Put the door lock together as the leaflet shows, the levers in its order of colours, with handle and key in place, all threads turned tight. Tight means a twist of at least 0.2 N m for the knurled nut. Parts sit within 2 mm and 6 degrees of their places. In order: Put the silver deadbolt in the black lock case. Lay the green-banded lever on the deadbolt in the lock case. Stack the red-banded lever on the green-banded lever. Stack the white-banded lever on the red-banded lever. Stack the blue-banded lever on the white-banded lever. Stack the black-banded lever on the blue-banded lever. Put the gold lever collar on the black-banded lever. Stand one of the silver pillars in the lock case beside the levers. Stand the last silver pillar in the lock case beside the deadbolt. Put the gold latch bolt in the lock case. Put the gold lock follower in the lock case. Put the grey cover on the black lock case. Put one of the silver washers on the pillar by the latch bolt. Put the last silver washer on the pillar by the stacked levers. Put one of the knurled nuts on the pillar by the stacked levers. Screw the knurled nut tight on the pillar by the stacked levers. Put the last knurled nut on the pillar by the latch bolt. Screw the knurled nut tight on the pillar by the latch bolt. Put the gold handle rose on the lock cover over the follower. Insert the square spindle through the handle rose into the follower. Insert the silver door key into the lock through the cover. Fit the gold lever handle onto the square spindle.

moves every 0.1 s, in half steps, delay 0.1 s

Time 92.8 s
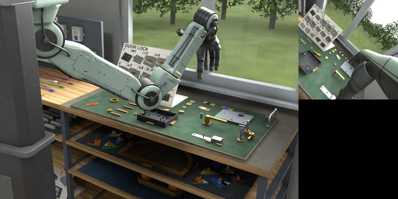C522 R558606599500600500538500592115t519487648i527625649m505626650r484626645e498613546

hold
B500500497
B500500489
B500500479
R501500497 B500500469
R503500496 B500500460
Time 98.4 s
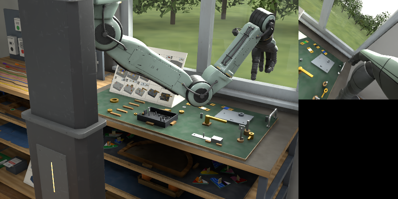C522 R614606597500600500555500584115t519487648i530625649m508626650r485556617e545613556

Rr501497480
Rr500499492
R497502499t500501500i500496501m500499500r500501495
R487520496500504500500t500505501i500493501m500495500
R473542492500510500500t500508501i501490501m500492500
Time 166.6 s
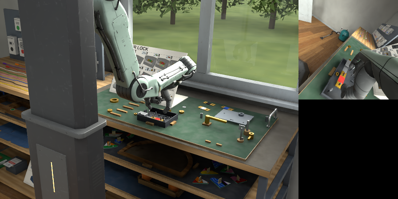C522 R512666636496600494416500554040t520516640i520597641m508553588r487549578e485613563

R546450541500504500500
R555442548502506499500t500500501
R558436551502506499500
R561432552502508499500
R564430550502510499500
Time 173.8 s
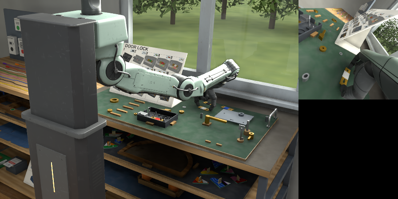C522 R574678675500600500433500575042t519514643i520598644m508552590r487549579e534625600

R498520501t502505492i501496492
R498516501t502504492i501496492
R500514500t502505494i501495495
Rt500504501i500494501m500500499
Rt499507503i501488502m500500496r500500496
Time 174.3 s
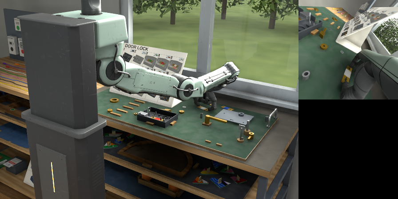C522 R574681675500600500433500575035t522520631i521596632m508552590r487549579e534625600

Rt499511501i502484500
R500510500t499512499m500500496
Rt499513497i502486496m500500496r500500497
Rm500500496r500500497
R500506500
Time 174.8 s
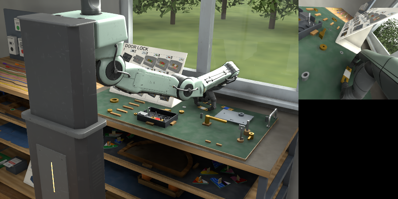C522 R574680676500600500433500575035t522519634i521594635m508552584r487549575e534625600

R500500500m500500496r500501497
R502492499
R502482499m500500496r500501497
R500474500
R497474499m500501497r500501497
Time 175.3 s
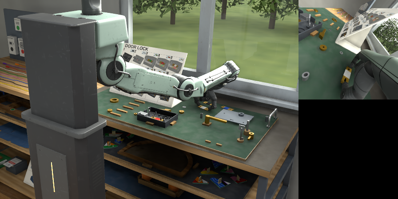C522 R574678675500600500433500575035t520519634i521593635m508552579r487550571e534625599

R499484498
R500494500
hold
hold
R494480497500508500500
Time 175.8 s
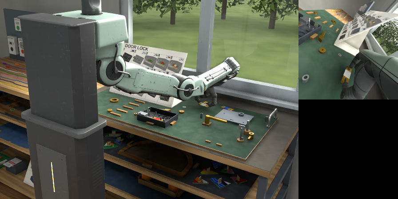C522 R574675675500600500433500575035t520519634i521593635m508553576r487551568e534625600

R487460493500516500500
R482460487498522501500
R478470484498528501500
R476478485498532501500
R474482484499534503500
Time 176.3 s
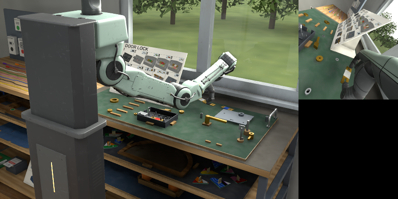C522 R571667673500600500444500583035t520519634i521593635m508553576r487551568e530636596

R471484484501536502500
R470486482501536502500
R472486481499534503500
R473488483498536501500
R473490483498536501500
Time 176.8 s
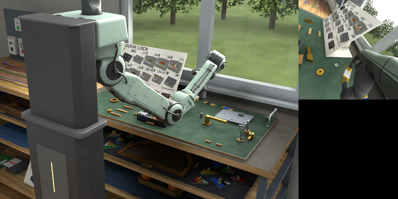C522 R563662668499600501478499598035t520519634i521593635m508553576r487551568e521650590

R470492482499534503500
R473492483499534503500
R473494483498536501500
R473496483500536500500
R473496483500536500500
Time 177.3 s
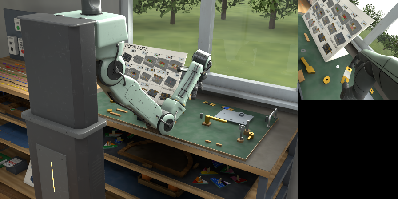C522 R555660663498600501513500599035t520519634i521593635m508553576r487551568e512660587

R476496485499528503500
hold
R499500498500502500500
hold
hold
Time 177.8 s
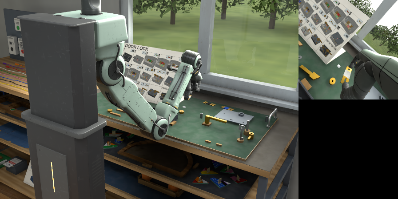C522 R551659660497600502532499595035t520519634i521593635m508553576r487551568e507664585

R498500501497500499500
hold
Re498496496
hold
Re496494493
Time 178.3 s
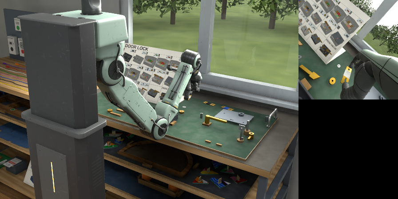C522 R551659660497600501532500595035t520519634i521593635m508553576r487551568e507664585

Re493492490
R500500500e492488489
Re492488489
Re492488489
R500502500e489486488
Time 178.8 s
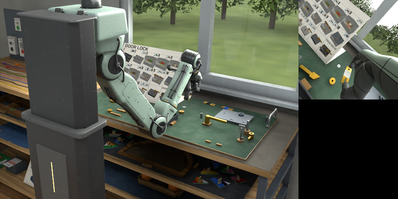C522 R551659660497600501532500595035t520519634i521593635m508553576r487551568e505661583

Re488482486
Re488480486
Re487478484
Re487476484
Re486474482
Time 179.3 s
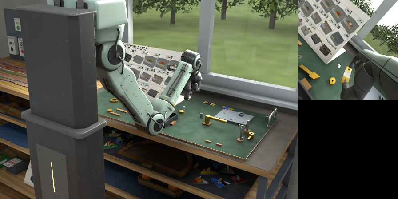C522 R551659660497600501532500595035t520519634i521593635m508553576r487551568e502656580

Re486474482
Re487472484
Re487472484
Re487472484
Re487472484
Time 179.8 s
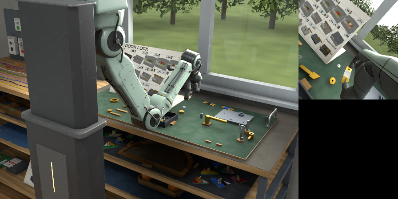C522 R551659660497600501532500595035t520519634i521593635m508553576r487551568e498648576

Re488470486
Re488470486
Re488470486
Re489468488
Re489468488
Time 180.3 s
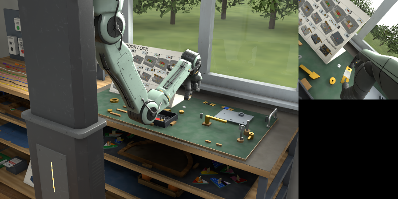C522 R551659660497600501532500595035t520519634i521593635m508553576r487551568e495639573

Re489468488
Re490468489
Re492468489
Re493468490
Re493468490
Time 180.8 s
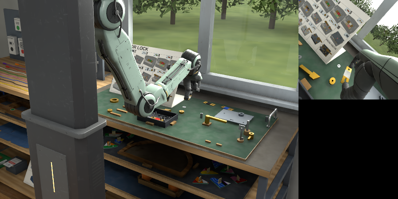C522 R551659660497600501532500595035t520519634i521593635m508553576r487551568e492630570

Re493466490
Re493464490
Re494464492
R499498498e494464492
Re495468494
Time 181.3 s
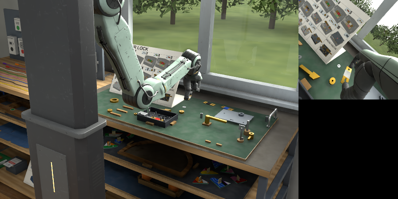C522 R551659660497600501532500595035t520519634i521593635m508553576r487551568e491621568

Re497474495
Re498478496
Re498480496
Re499484498
Re499486498
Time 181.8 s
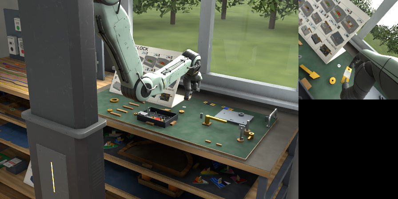C522 R551659660497600501532500595035t520519634i521593635m508553576r487551568e490613567

hold
R500498500e500492500
hold
hold
hold
